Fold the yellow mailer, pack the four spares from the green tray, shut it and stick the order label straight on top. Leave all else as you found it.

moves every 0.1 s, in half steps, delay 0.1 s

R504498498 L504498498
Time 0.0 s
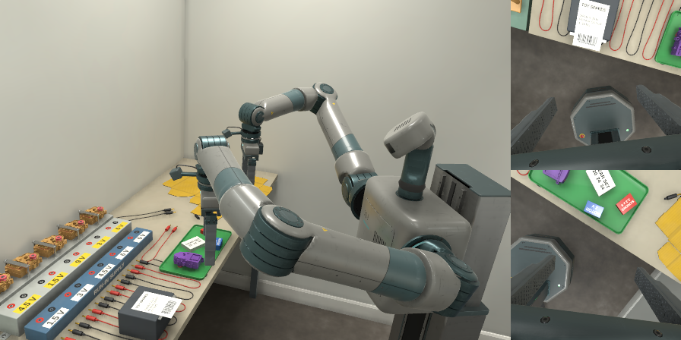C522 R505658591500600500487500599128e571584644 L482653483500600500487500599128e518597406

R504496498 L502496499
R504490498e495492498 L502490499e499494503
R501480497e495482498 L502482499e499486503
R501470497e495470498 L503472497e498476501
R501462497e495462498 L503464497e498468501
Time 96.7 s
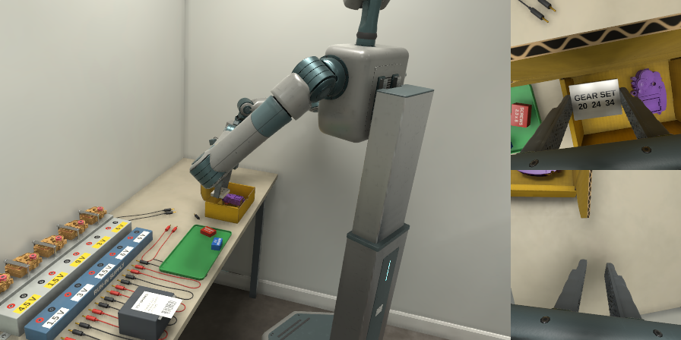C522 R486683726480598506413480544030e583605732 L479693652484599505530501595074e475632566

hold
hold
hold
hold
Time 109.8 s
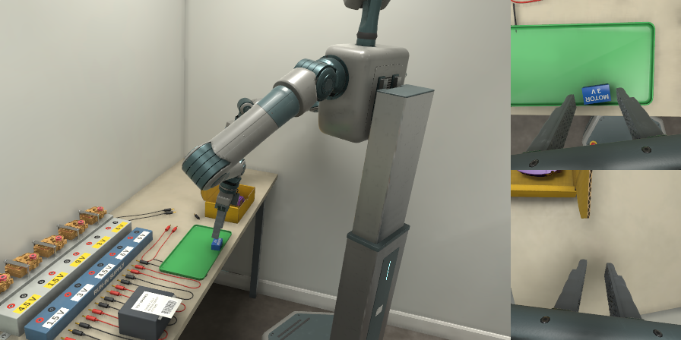C522 R486682725480598506413480544030e583605732 L481704583483599502513500599066e479607504

L504546498
L504534498
L503520501
hold
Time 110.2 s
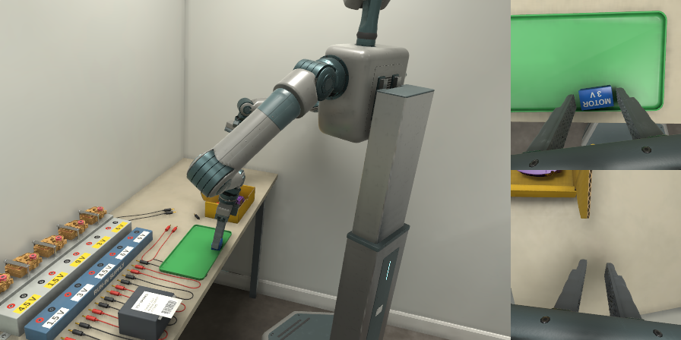C522 R486682725480598506413480544030e583605732 L481712583483599502513500599066e481610505

hold
L502498499500498500497
hold
L504498498498500501497
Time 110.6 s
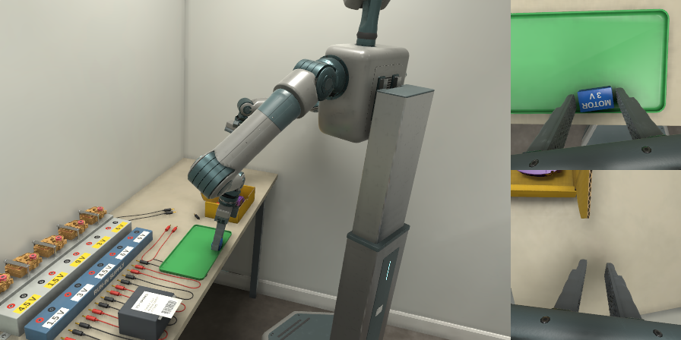C522 R486682726480598506413480544030e583605732 L481712583483599502513500599063e481611505

hold
L503498501500500500497
hold
L502498499500500500497
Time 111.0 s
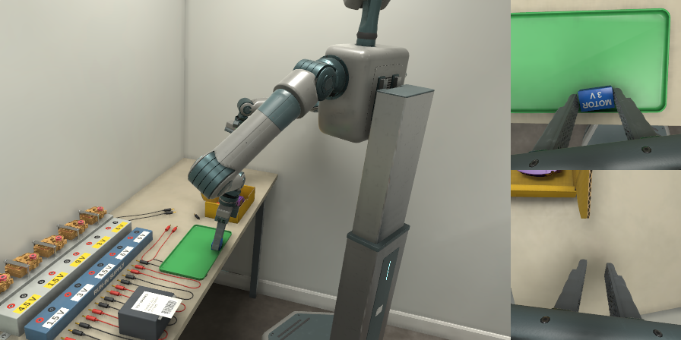C522 R486682726480598506413480544030e583605732 L481712583483599502513500599057e481611505

hold
L502498499500500500497
hold
L503498501501500502497
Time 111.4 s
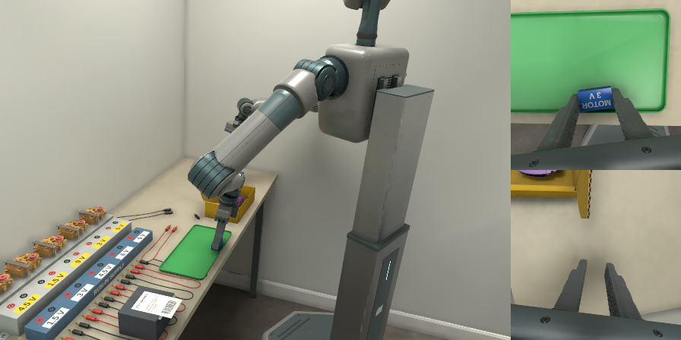C522 R486682725480598506413480544030e583605732 L481712583483599502513500599052e481611505

hold
hold
L504498498500500500500
hold
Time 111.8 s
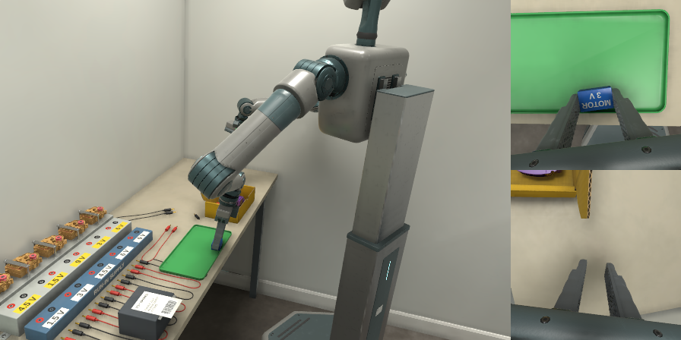C522 R486682725480598506413480544030e583605732 L481712583483598502513500599051e481611505

L502498499
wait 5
L501498502
hold
hold
hold
